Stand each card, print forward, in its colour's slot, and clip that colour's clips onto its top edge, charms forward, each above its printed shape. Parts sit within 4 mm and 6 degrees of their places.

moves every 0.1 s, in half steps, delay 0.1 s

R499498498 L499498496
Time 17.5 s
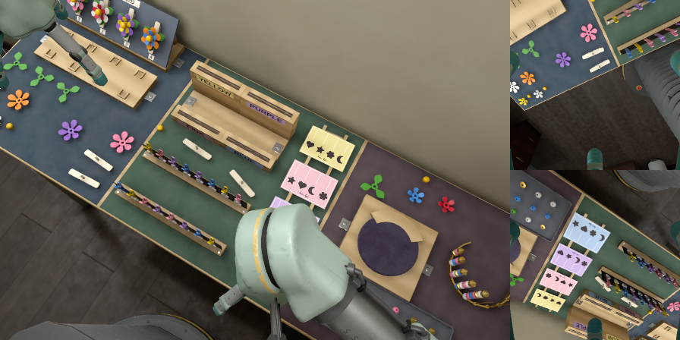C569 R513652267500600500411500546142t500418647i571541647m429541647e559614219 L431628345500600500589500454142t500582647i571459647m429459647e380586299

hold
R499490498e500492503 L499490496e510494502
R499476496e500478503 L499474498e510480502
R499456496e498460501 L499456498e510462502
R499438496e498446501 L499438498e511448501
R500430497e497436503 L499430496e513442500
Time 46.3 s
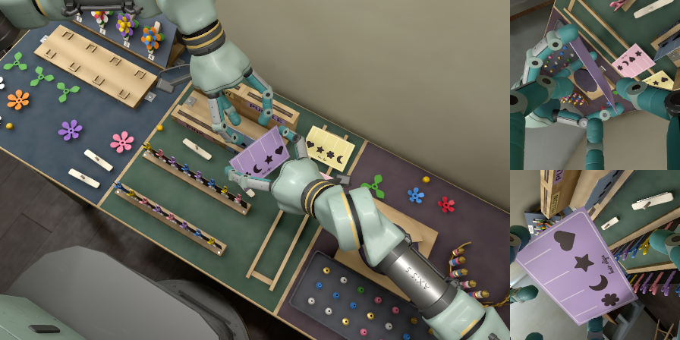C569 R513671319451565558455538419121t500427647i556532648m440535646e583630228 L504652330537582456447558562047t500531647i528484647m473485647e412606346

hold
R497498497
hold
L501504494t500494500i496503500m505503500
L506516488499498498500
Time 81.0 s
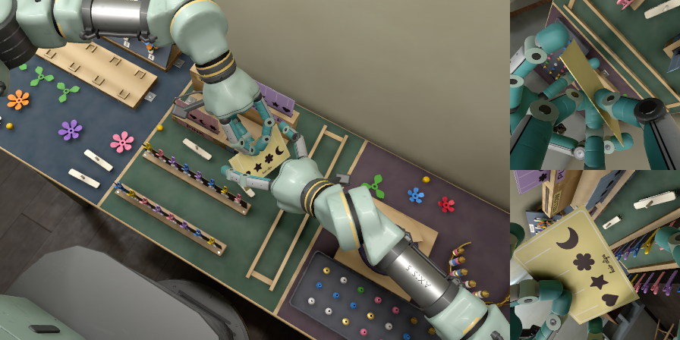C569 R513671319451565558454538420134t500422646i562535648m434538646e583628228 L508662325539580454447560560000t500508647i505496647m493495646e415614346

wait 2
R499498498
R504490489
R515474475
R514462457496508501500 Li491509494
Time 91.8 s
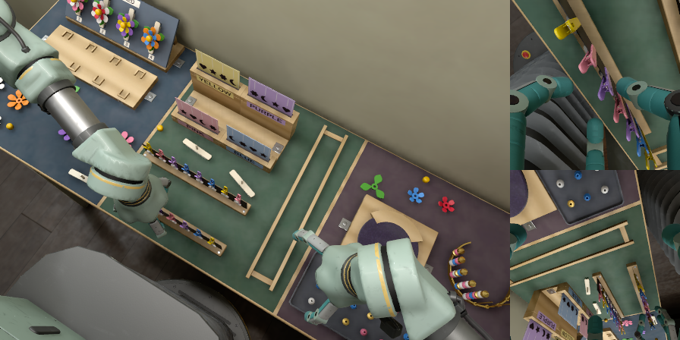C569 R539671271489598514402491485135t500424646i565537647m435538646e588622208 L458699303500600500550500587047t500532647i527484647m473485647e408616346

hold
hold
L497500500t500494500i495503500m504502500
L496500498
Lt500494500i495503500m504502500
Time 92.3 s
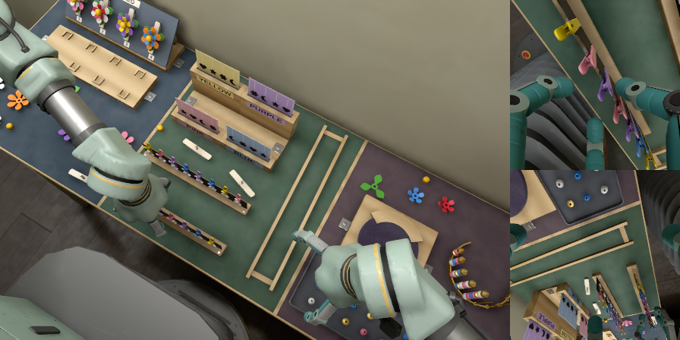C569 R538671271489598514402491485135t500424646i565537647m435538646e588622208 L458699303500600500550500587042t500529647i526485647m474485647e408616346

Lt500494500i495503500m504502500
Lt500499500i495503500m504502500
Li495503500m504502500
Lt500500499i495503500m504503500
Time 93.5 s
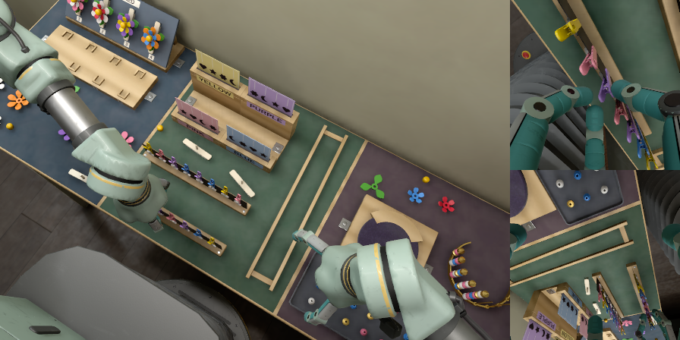C569 R539671271489598514402491485135t500424646i565537647m435538646e588622208 L457699303500600500550500587018t500526647i509495647m488493647e408616346

Li495503500m505503500
Lm505503500
Lt500495499i495503497m505503497
Lt500487495i484508488m515508489
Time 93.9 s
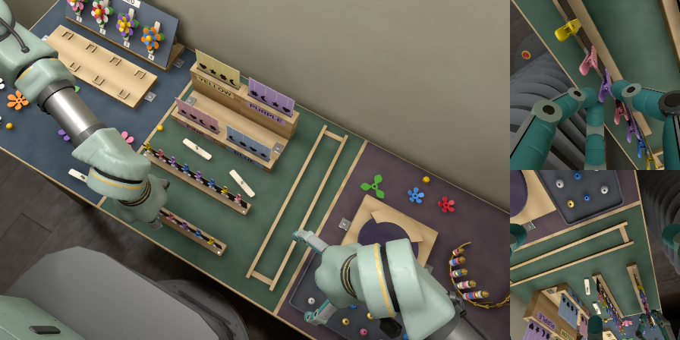C569 R539671271489598514402491485135t500424646i565537647m435538646e588622208 L457699303500600500550500587011t500526647i506498648m493496648e408616346

Lt500478489i474514477m525514478
Lt500472485i468516469m531516471
Lt500474486i469516471m530515473
Lt500477488
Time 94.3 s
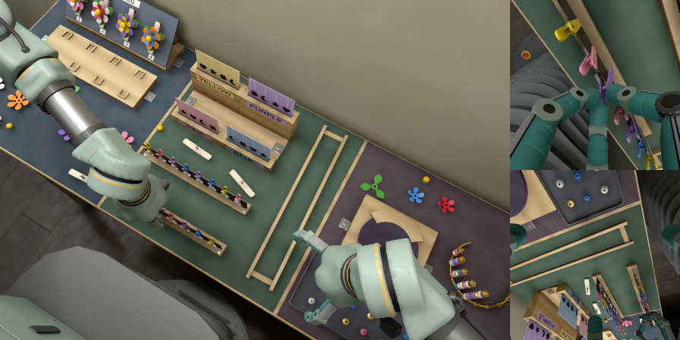C569 R539671271489598514402491485135t500424646i565537647m435538646e588622208 L457699303500600500550500587003t500519644i504501645m494501644e408616346

hold
hold
L497476500
L497452500
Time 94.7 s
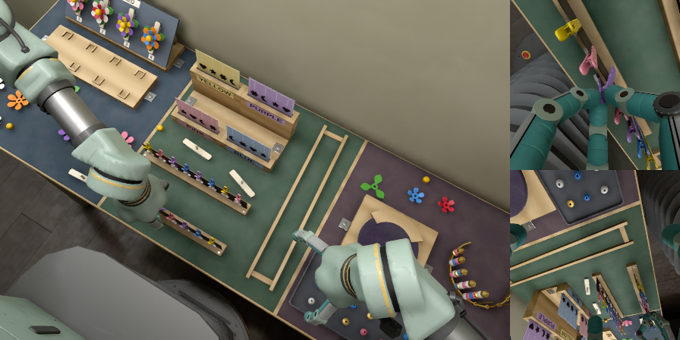C569 R539671271489598514402491485135t500424646i565537647m435538646e588622208 L457699303500600500550500587003t500518644i504501645m494501644e408616346

L501416502
L512394508
L541398528
L573416549
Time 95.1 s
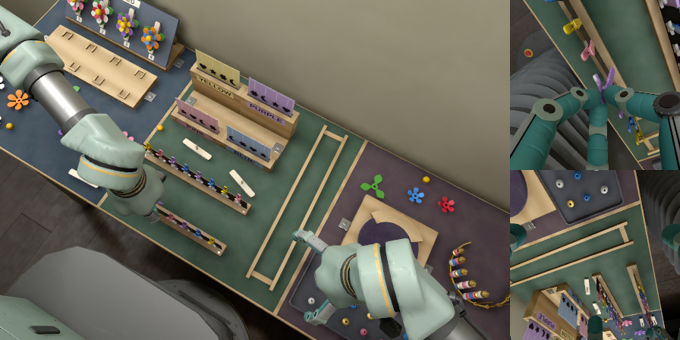C569 R538671271489598514402491485135t500424646i565537647m435538646e588622208 L458686304500600500550499587003t500518644i504501645m494501644e406609346

L598440567
L611452577500498500500e562460488
L615460579
L615460579500498500500
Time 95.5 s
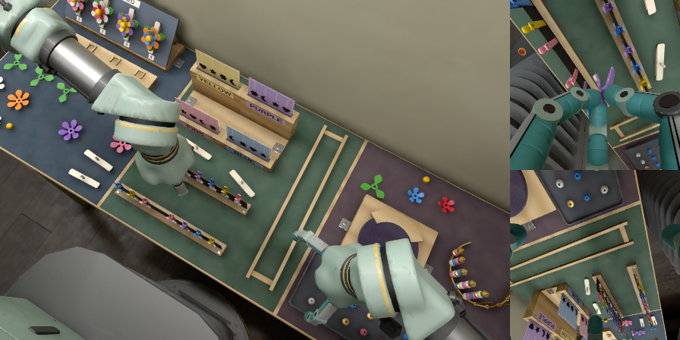C569 R539671271489598514402491485135t500424646i565537647m435538646e588622208 L474676315500600500550500587003t500518644i504501645m494501644e412600345

L614462580
L614462580
L614462580
L614462580502498499500
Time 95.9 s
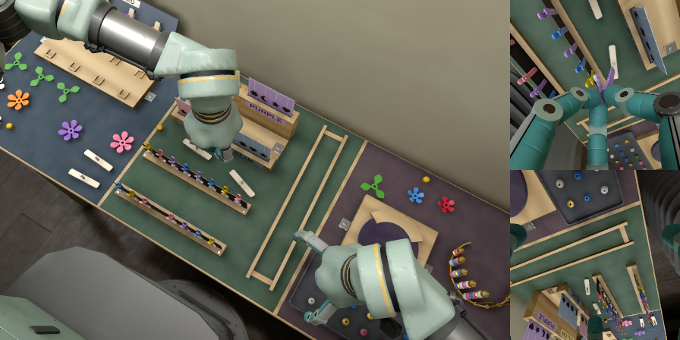C569 R539671271489598514402491485135t500424646i565537647m435538646e588621208 L493670329499600500549501587003t500518644i504501645m494501644e424596343

L614462580
L610464581
L598472580
L584482581
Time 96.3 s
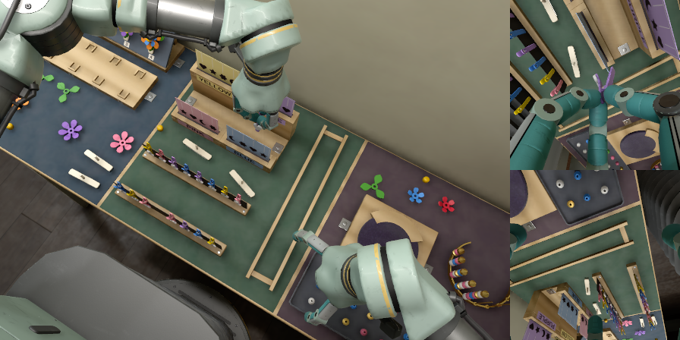C569 R539671271489598514402491485135t500424646i565537647m435538646e588621208 L512664342499600500548501587003t500518644i504501645m494501644e441594337

L566490578
L549496571
L530498553
L514500530
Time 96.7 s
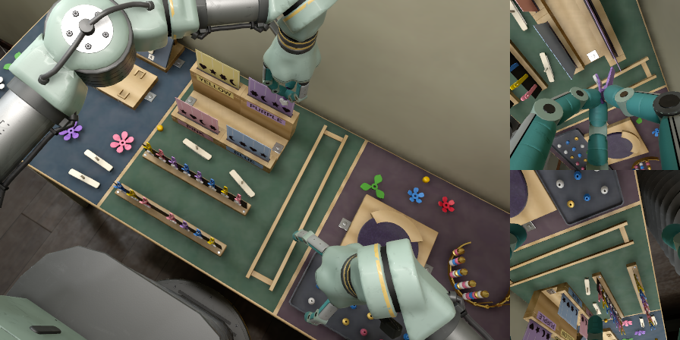C569 R539671271489598514402491485135t500424646i565537647m435538646e588621208 L523663353499600499548501587003t500518644i504501645m494501644e457598328

hold
L496496501503500500500
hold
hold
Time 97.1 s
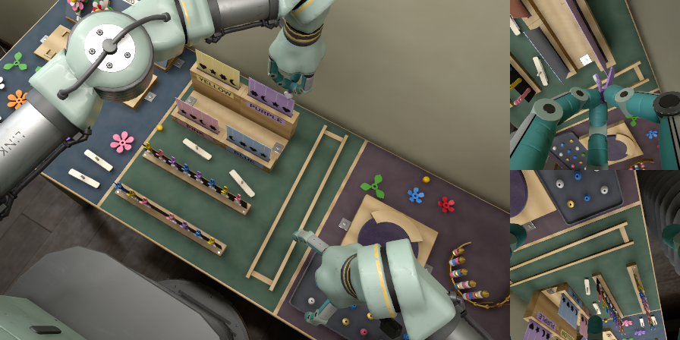C569 R539671271489598514402491485135t500424646i565537647m435538646e588621208 L525663358499600500548500587002t500518644i504501645m494501644e462601324

L493502498502498499500
L494508499
L494518499
L494528499500498500500
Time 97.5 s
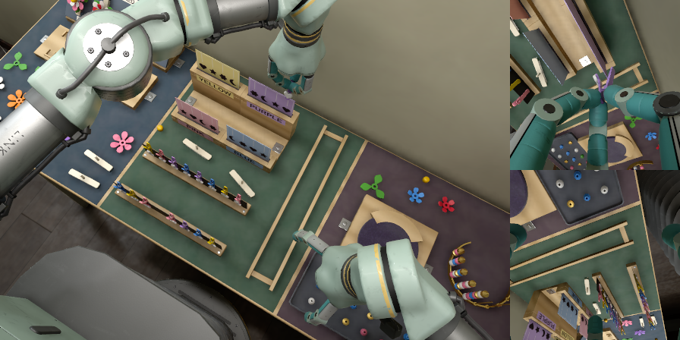C569 R539671271489598514402491485135t500424646i565537647m435538646e588621208 L525664358499600501548499588002t500518644i504501645m494501644e462601325

L495538497
L495540497
L495538497
L493530498
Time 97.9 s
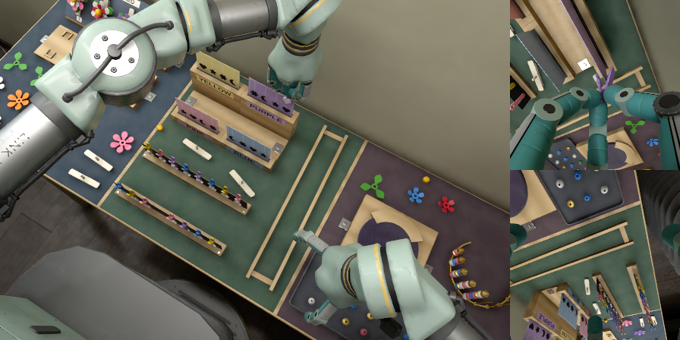C569 R539671271489598514402491485135t500424646i565537647m435538646e588621208 L525670358499600501547500588002t500518644i504501645m494501644e462604325

L494522499
L493514498
L495508497
hold
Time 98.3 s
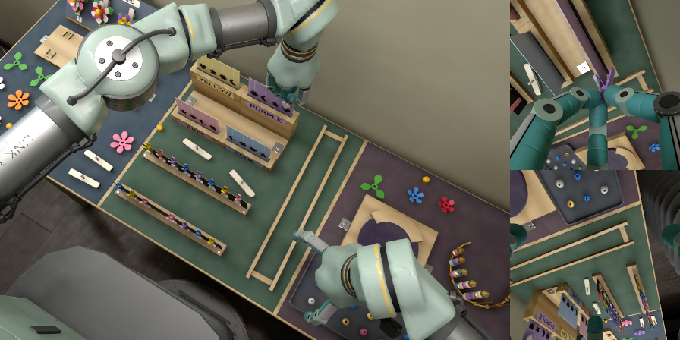C569 R539671271489598514402491485135t500424646i565537647m435538646e588621208 L525674358499600501547500588002t500518644i504501645m494501644e463607325

hold
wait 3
L492496496
L491496495
hold
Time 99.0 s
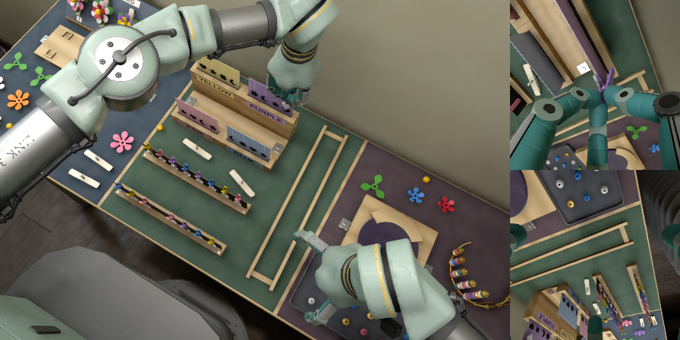C569 R539671271489598514402491485135t500424646i565537647m435538646e588621208 L525675358499600501547500588002t500518644i504501645m494501644e463607325

hold
hold
hold
Lt500487494i480509485m520509486
Lt500498499i496502498m504502498
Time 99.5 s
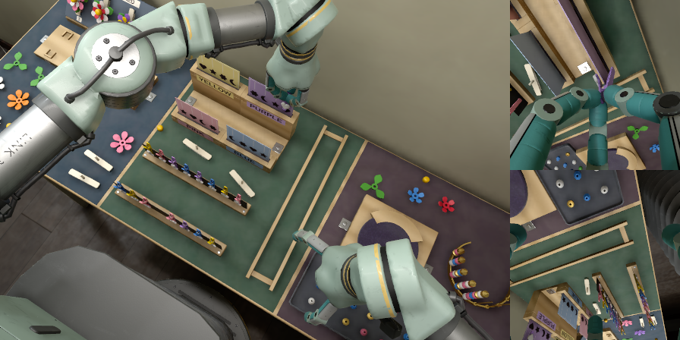C569 R539671271489598514402491485135t500424646i565537647m435538646e588621208 L525675358499600501547500588002t500518644i504501645m494501644e462607326

Lt500501500i501500500m499500500
Lt500500499i502500499m498500499
Lt500500499i502500499m497500499
Lt500504499i507497499m493496500
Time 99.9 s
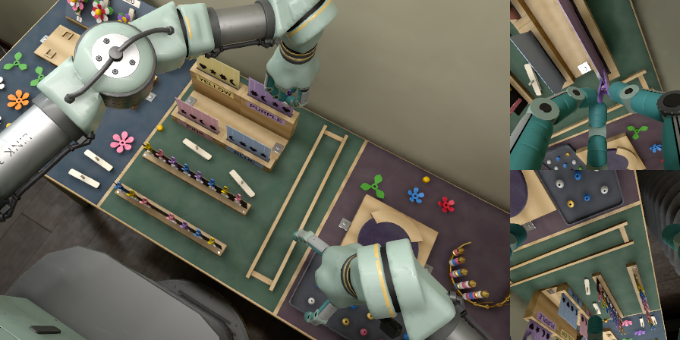C569 R539671271489598514402491485135t500424646i565537647m435538646e588621208 L525675358499600501547500588009t500523646i506498646m492499645e462607326

Lt500516500i523486500m482488501
Lt500519500i526484499m483487501
Lt500511501i516489500m487490501
Lt500500501i505496501m494494501
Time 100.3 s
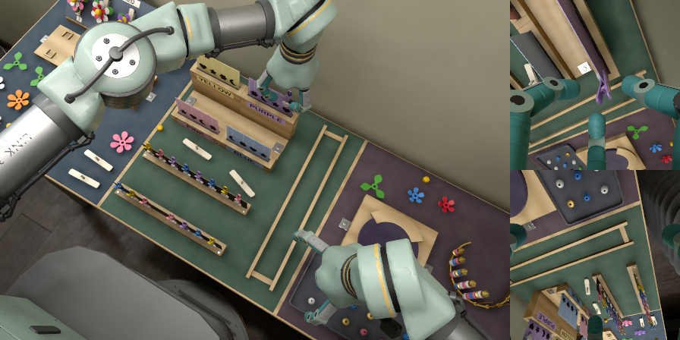C569 R539671271489598514402491485135t500424646i565537647m435538646e588621208 L525675358499600501547500588047t500539645i526486645m477488646e462607326

Lt500494501m497497501
Lt500492501
hold
Lt500497500
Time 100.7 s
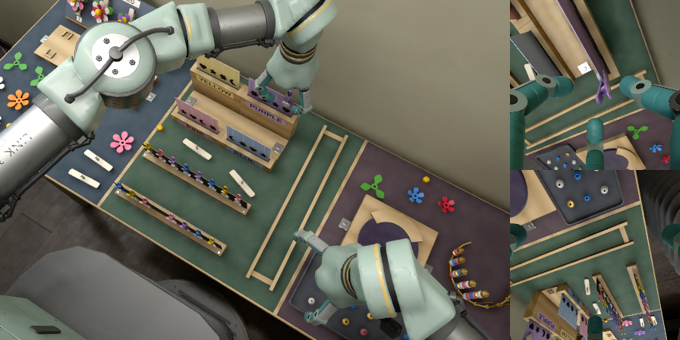C569 R539671271489598514402491485135t500424646i565537647m435538646e588621208 L525675358499600501547500588048t500534647i528485647m473485647e462607326

hold
L493496495
L492496493
hold
hold
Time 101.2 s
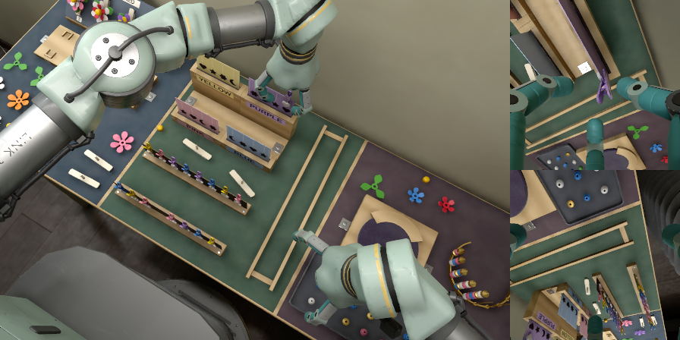C569 R539671271489598514402491485135t500424646i565537647m435538646e588621208 L525675358499600501547500588047t500532647i528485647m473484647e461607326

L493494498
L493486498
L489466493
L477460485
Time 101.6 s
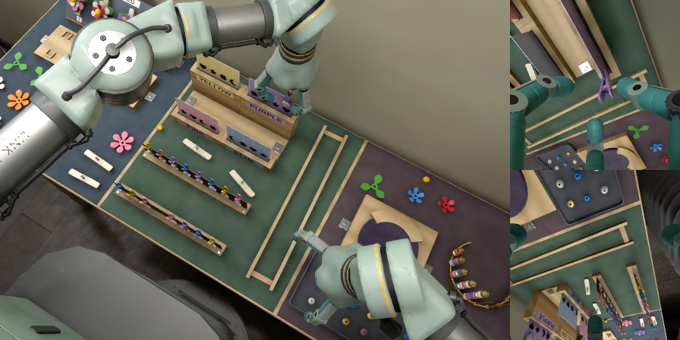C569 R539671271489598514402491485135t500424646i565537647m435538646e588621208 L524674357499600501547500588047t500532647i528485647m473484647e461606326

L458474470
L439500457500502500500
L422520445
L407532433
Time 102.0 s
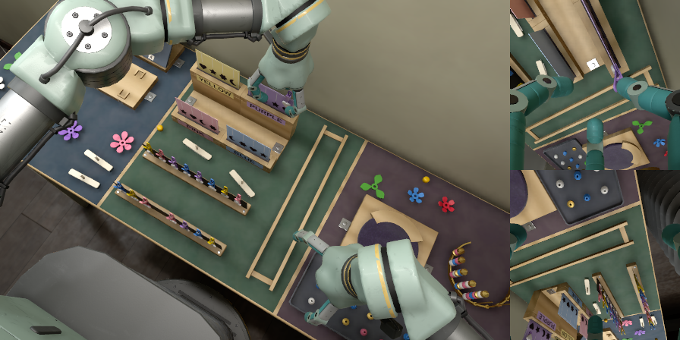C569 R539671271488598514402491485135t500424646i565537647m435538646e588621208 L520670354499600501547499588047t500532647i528485647m473484647e453601331

L398538425
L393540419497502500500
L392540418
L390540419
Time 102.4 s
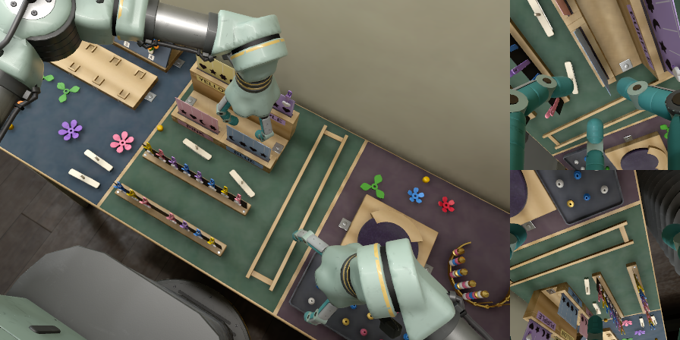C569 R539671271489598514402491485135t500424646i565537647m435538646e588621208 L505676343499600502548499588047t500532647i528485647m473484647e436600340

L390542419497502500500
L392544420
L402552427
L423568444500502500500
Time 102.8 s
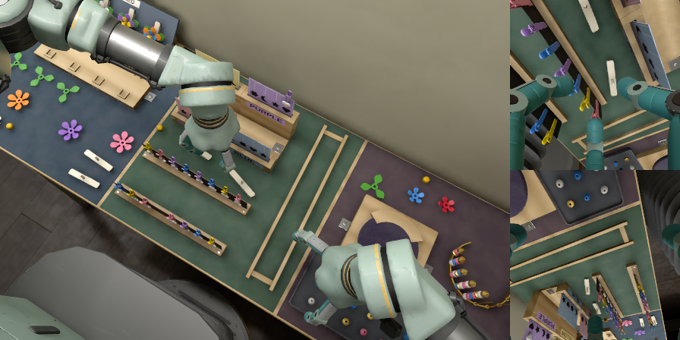C569 R539671271489598514402491485135t500424646i565537647m435538646e588621208 L487683330500600501549500587047t500532647i528485647m473484647e422602344

L449576462
L474570480
L488552492
L496528498
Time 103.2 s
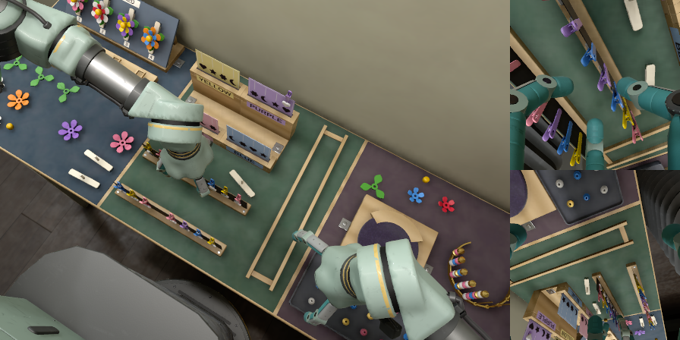C569 R538671271489598514402491485135t500424646i565537647m435538646e588621208 L477695322500600501550499587047t500532647i528485647m473484647e417610346

hold
hold
hold
hold
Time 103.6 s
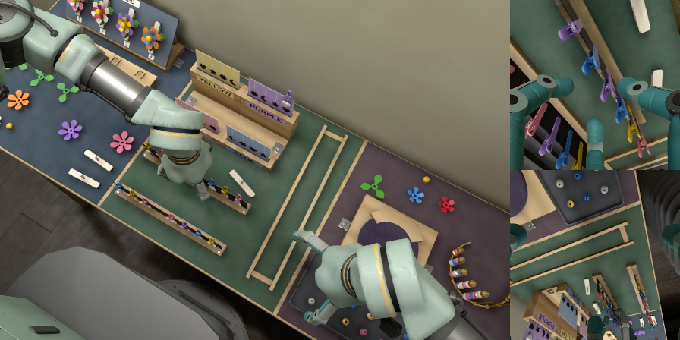C569 R539671271489598514402491485135t500424646i565537647m435538646e588621208 L477699322500600501550500587047t500532647i528485647m473484647e417613346

hold
L500498500
L501498502
hold
L500498500
hold
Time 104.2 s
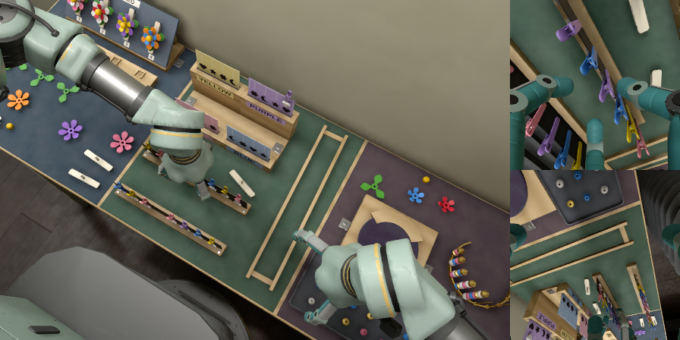C569 R539671271489598514402491485135t500424646i565537647m435538646e588621208 L478699322500600501550500587047t500532647i528485647m473484647e417613346

hold
L497498497t500495500i495502500m505503500
hold
Lt500495500
Lt500495500i495503500m505503500
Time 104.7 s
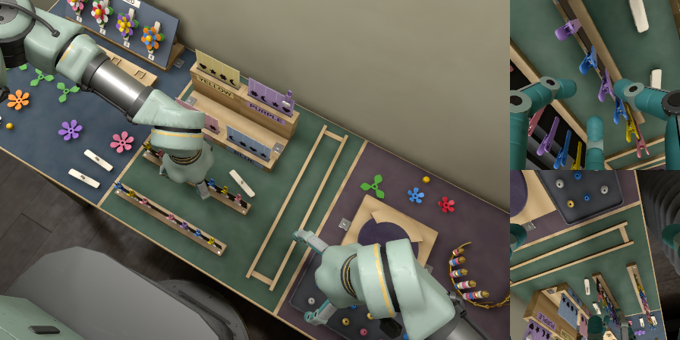C569 R539671271489598514402491485135t500424646i565537647m435538646e588621208 L478699322500600501550500587039t500528647i524486647m476487647e417613345

Lt500495500m505503500
Lt500499500i496503500m505503500
Lt500501500i495503500m505503500
Lm505503500
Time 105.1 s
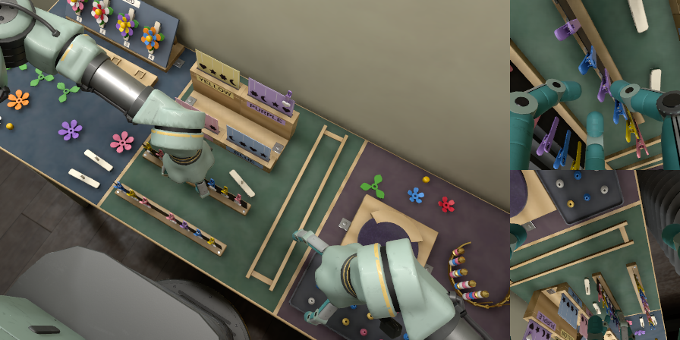C569 R539671271489598514402491485135t500424646i565537647m435538646e588621208 L478699322500600501550500587031t500525647i520488647m481489647e417613345

Li495502500m505503500
Li495503500m505503500
Li495503500m505503500
Li495503500m505503500
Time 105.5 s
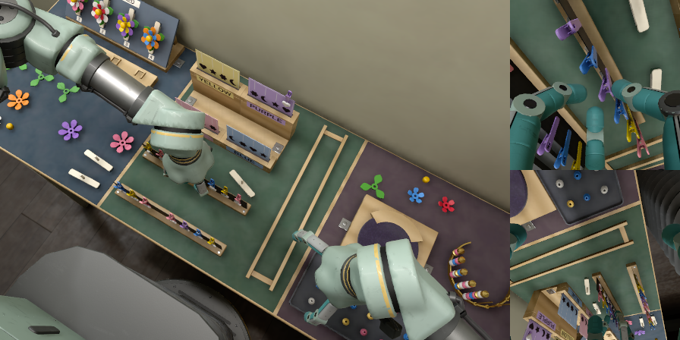C569 R539671271489598514402491485135t500424646i565537647m435538646e588621208 L478699322500600501550500587023t500527647i514492647m487493647e417613345

Li495503500m505503500
Li495503500m506503500
Li495503499m506503499
Li495503499
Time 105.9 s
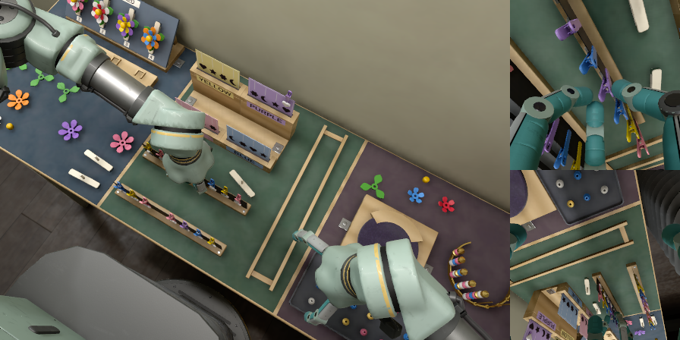C569 R539671271489598514402491485135t500424646i565537647m435538646e588621208 L478699322500600501550500587014t500527647i509495647m493496647e417613345

Lt500496499i496502498m504502498
Lt500487495i486507491m514508490
Lt500478490i476513481m525514480
Lt500472485i469516472m532517470
Lt500474486i470515473m531516471
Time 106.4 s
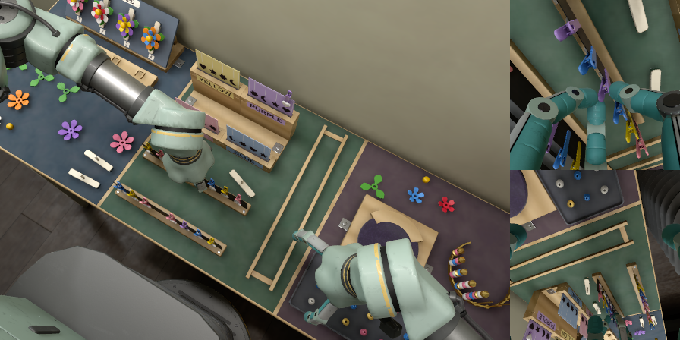C569 R539671271489598514402491485135t500424646i565537647m435538646e588621208 L478699322500600501550499587007t500524646i506498646m495499646e417613345

Li470515473
hold
hold
hold
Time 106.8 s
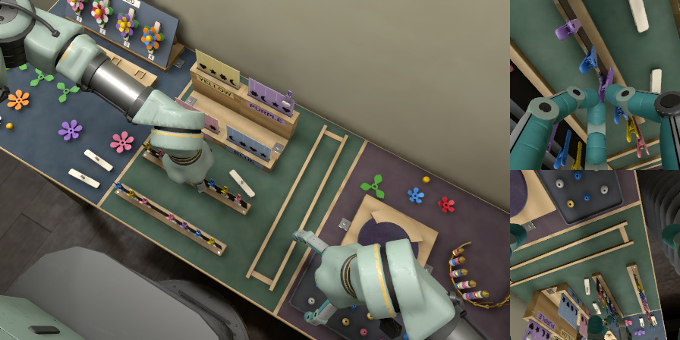C569 R539671271489598514402491485135t500424646i565537647m435538646e588621208 L478699322500600501550500587003t500520644i506499645m496500645e417613345

L497478500
L497456500
L500420500
L507398505
